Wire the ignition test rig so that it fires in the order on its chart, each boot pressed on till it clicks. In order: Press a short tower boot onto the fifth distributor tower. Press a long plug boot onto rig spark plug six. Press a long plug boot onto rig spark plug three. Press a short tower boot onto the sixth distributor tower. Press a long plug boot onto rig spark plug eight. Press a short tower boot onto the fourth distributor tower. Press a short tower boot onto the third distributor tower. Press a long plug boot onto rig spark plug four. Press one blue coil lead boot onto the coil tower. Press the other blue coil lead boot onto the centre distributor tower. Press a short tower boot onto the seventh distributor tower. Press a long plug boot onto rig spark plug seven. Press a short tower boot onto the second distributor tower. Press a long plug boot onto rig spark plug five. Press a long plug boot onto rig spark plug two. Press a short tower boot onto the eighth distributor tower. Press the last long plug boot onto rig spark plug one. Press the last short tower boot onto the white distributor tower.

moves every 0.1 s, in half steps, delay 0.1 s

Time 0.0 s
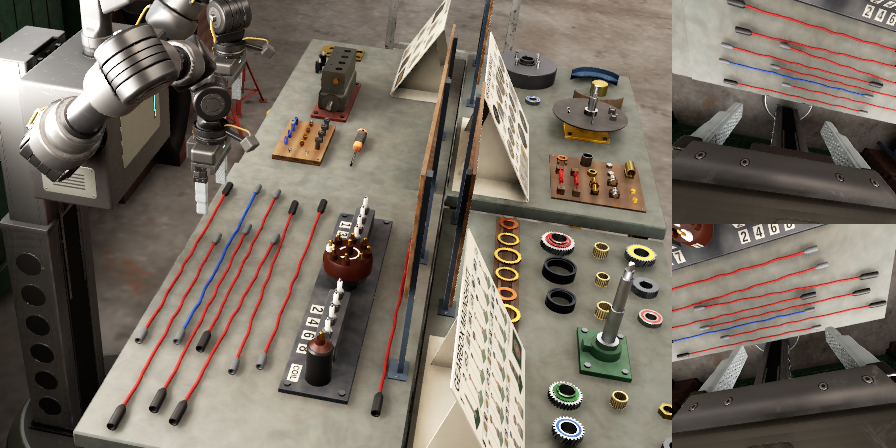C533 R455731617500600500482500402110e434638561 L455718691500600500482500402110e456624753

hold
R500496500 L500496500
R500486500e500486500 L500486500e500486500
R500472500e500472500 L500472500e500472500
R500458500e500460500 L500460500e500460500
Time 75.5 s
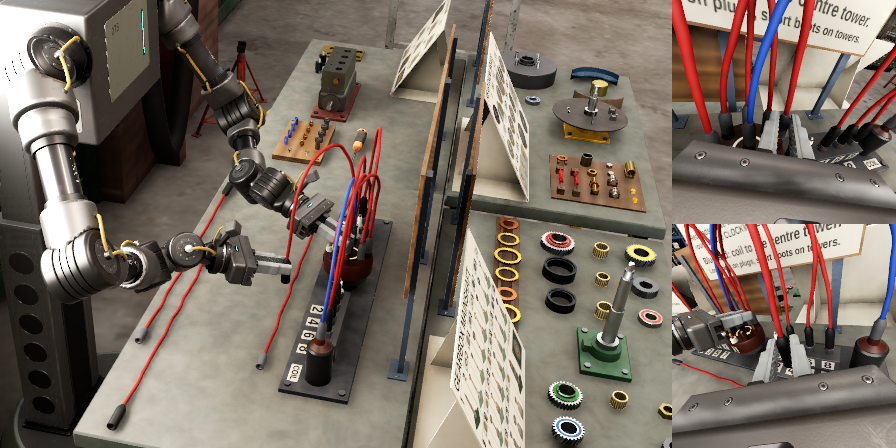C533 R495762606594526524525500403017e411718536 L527768637583528451449500414015e457743734

L498526500
L500530500
L500530500
L500528498
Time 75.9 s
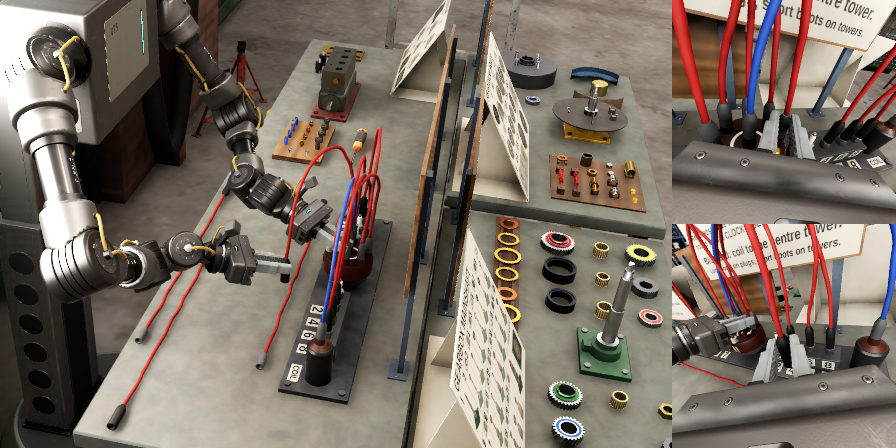C533 R495762606594526524525500403017e411718536 L526771638583526451449500414015e457744733

hold
L500514498
L500506498
L500504498
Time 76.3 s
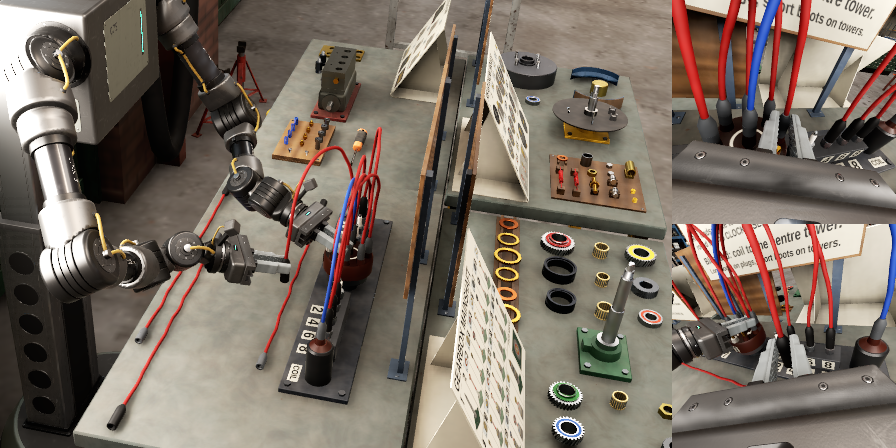C533 R495762606594526524525500403017e411718536 L526772638583526451450500414015e456744733

hold
hold
L500500500500500500500
hold
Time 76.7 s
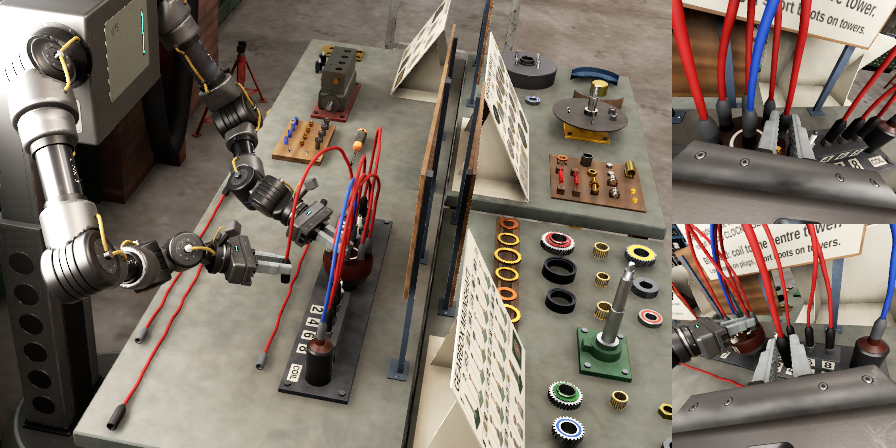C533 R495762606594526524525500403017e411718536 L526772638583527451449500414015e456744733

hold
hold
L500500500500500500510
L500500500500500500508
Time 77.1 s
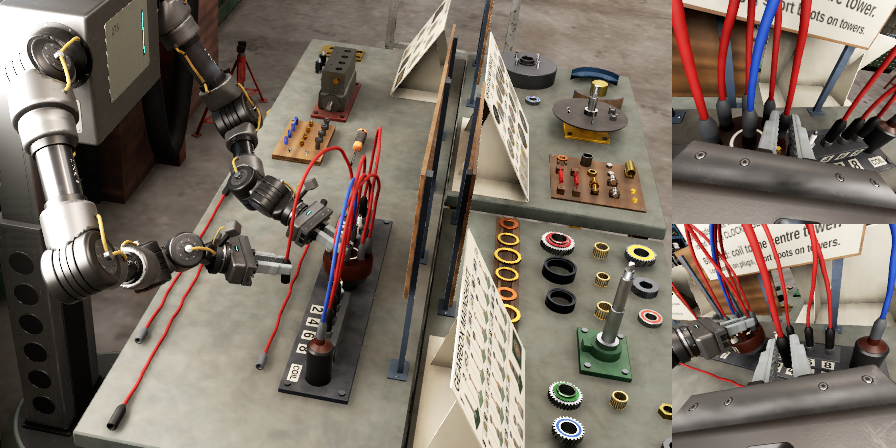C533 R495762606594526524525500403017e411718536 L526772638583527451450500414015e456744733

hold
hold
L498498502
R496500502 L474494515500500502500
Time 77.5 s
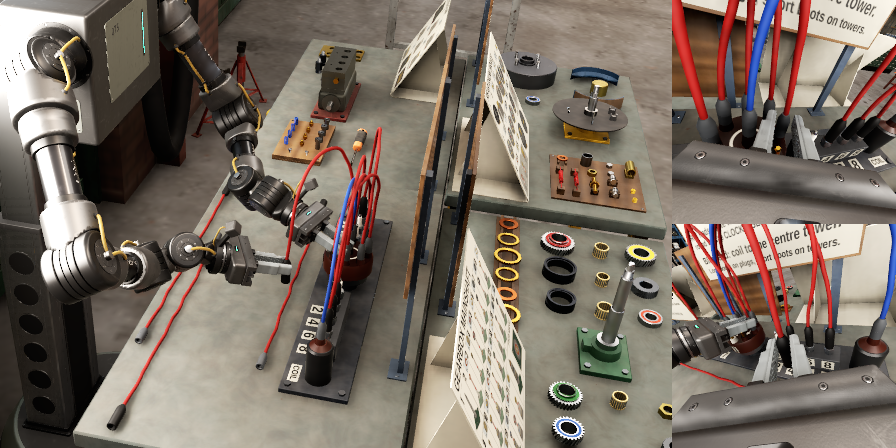C533 R495762606594526524525500403017e411718536 L526772637583527451450500414023e456744733

R492500503 L442490533502500502500
R488500513 L412484550507506505500
R491498527 L400482563513510506500e483506581
R499498560 L412486578521516509500
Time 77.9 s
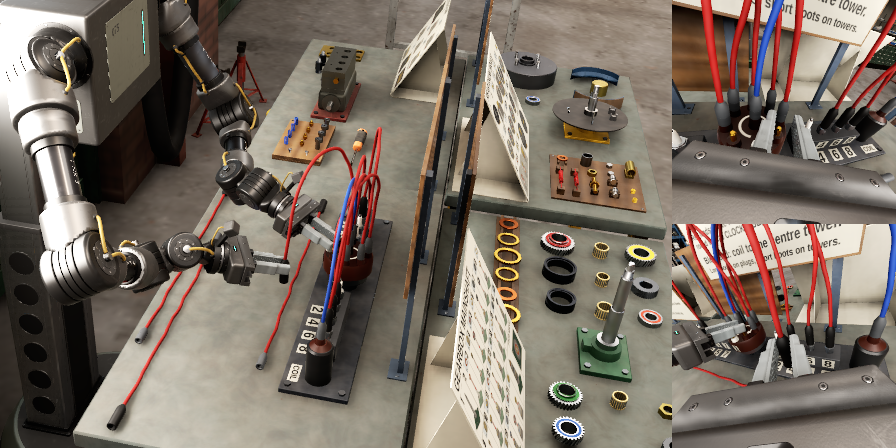C533 R494763607594526524525500403017e411719536 L516771643582530451448501414023e453747741

R511500596 L437494591527518511500
R518502621e548568592 L464500604529520513500
R519500629e550568607 L479506614529520513500
R517498627e545562612 L484506619529520513500
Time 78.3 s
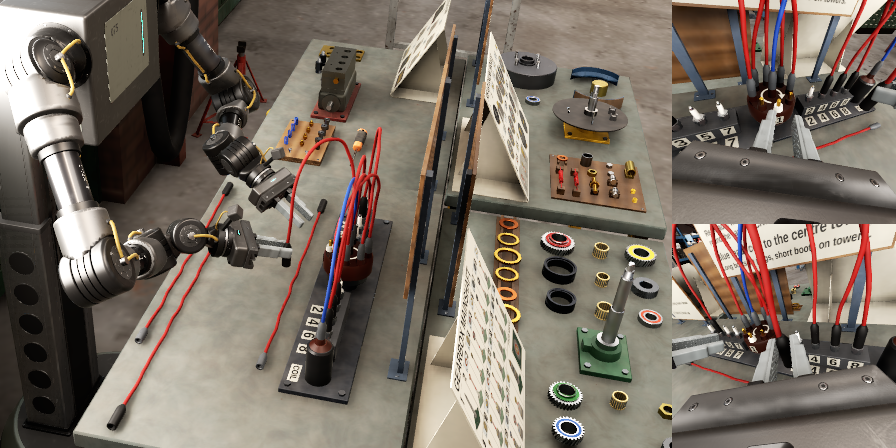C533 R495763624594526524525500403017e417729548 L502769661573544448438511422023e453742763

R516500625e539556615 L482508619529520513500
R520500621e537544617 L482508621529520513500
R528500618e537534617 L483508627531522514500
R546504602e541514599 L483510631530522516500
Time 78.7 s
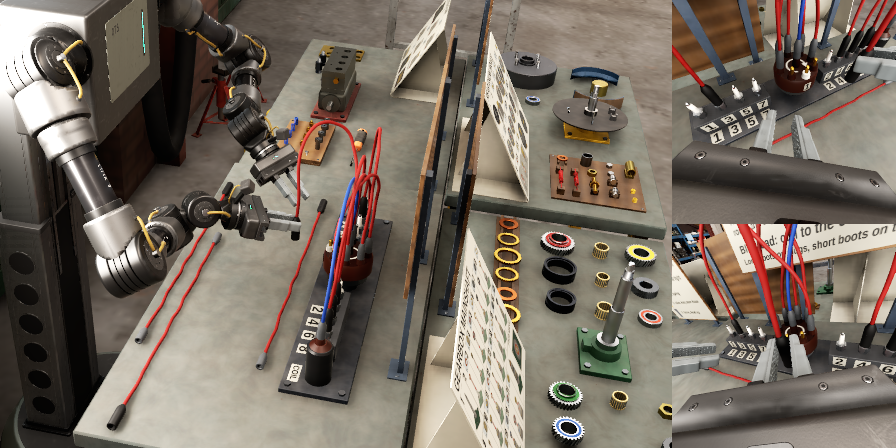C533 R499763649594526524525500403017e425740571 L499770684562560449427519434023e457724788

R565508584e545498580 L482510635532522516500
R579508566e547486564 L482510633530520516500
R588510557e545482560 L482510633530520516500
R593512545e542480555 L484508623523514513500
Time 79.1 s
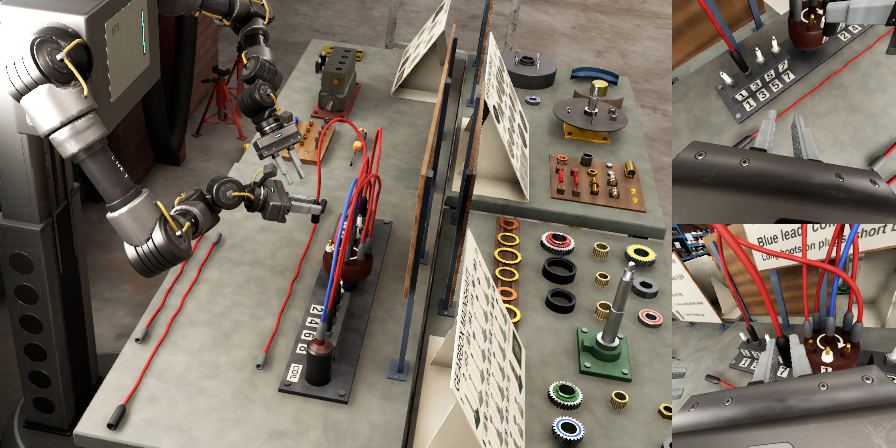C533 R511764667594525524524500403017e434741589 L495772710548575455416524450023e456702806

R597514535e538478551 L485506611513508508500
R584514524e531480542 L488506589505504505500
R563510515e522484533 L491504563
R536506506e512492518 L496502534
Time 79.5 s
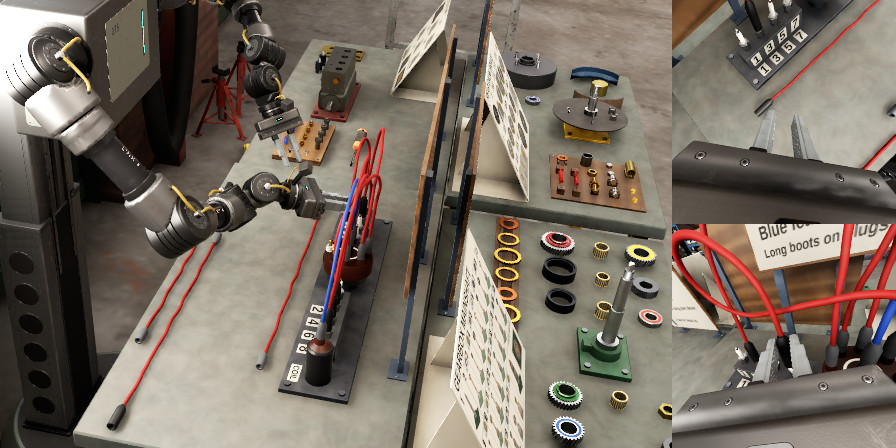C533 R530766676594525524525500403017e441737600 L492773732541582460412524459023e447690817

Re505496507
R502502496
hold
hold
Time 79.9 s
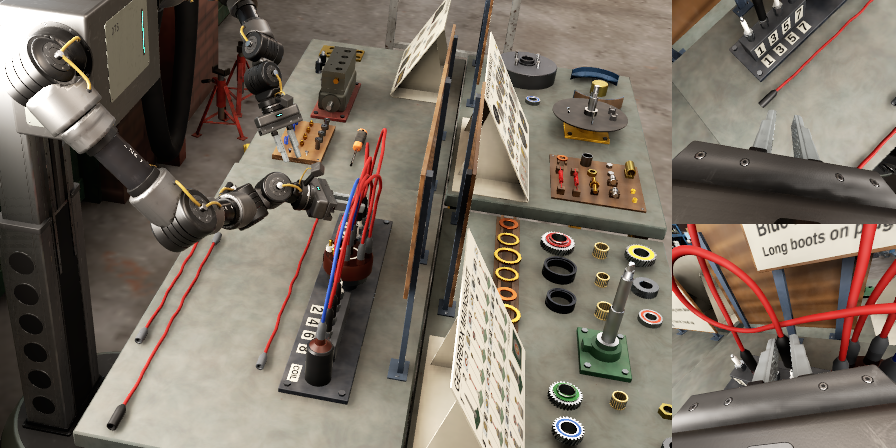C533 R534767677594526524525500403017e443736603 L491773737540582460412523459023e444688819

L500500502
R500508500
R498516498
R498526498
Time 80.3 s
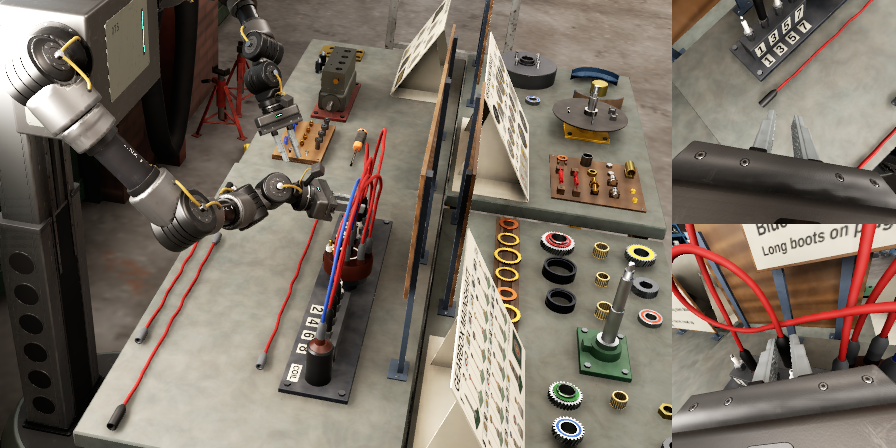C533 R534768676594526524525500403017e442736603 L491773737540582460412523459023e444688819

R500532500
R500536500
R500536500
R500536500
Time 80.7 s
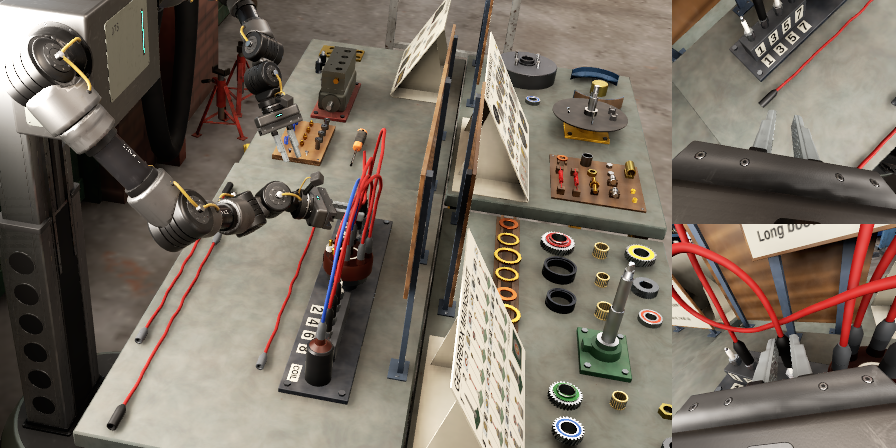C533 R534774676594526524525500403018e441738605 L491773737540582460412523459023e444688819

R500538498
R500528500
hold
R502508500e506496497
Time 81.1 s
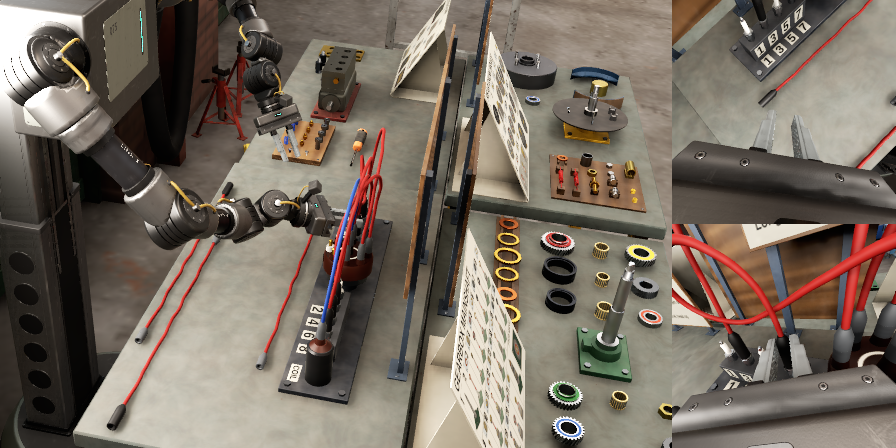C533 R534778676594524524525500403017e439740609 L491773737540582460412523459023e444688819

R502502500e509494493
hold
hold
hold
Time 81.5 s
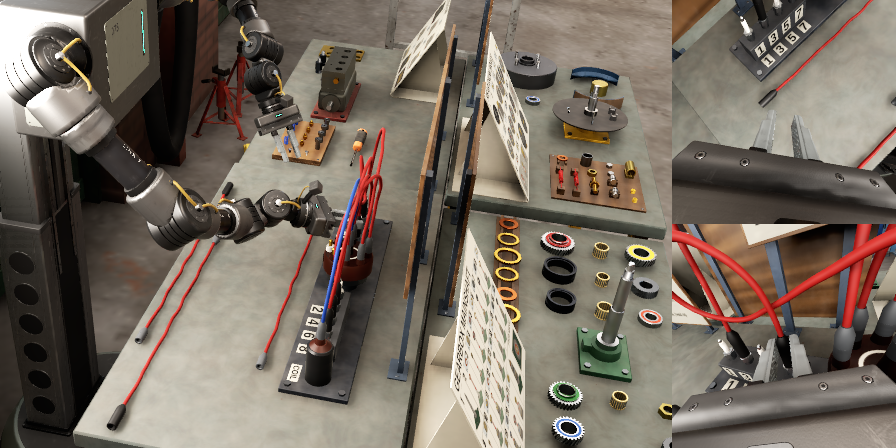C533 R534779676594525524525500403017e440739608 L491773737540582460412523459023e444688819

R500500500500500502510
R500500500500500502509
hold
R500500498
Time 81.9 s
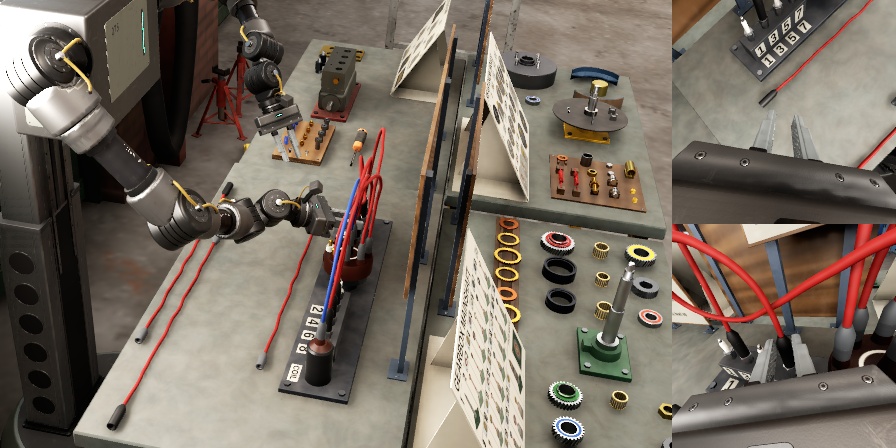C533 R534779676594526524525500403028e440739607 L492773737540582460412523459023e444688819

R479494493 L505504495506504501505
R442486483 L516510488512508503500
R405482473 L526514483521512509500
R381480464498500500500e460522429 L526516481529516511500
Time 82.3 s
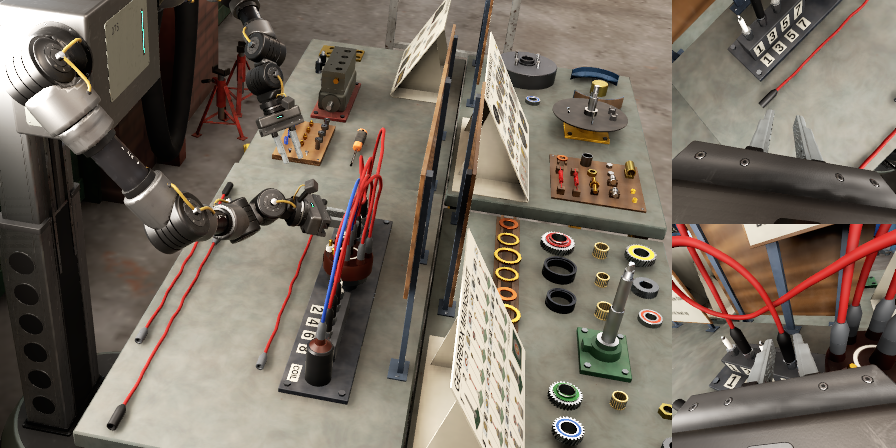C533 R529777675593526524525500403026e438740603 L493774736538584462410524463028e447689817

R389486453489494509500e472504414 L524512483533518512500
R413496437475484521500e491476386 L522512486531518512500
R445504423466476530500e507450370 L519510490527516511500
R463510417462472536500e515430369 L515510492523514511500
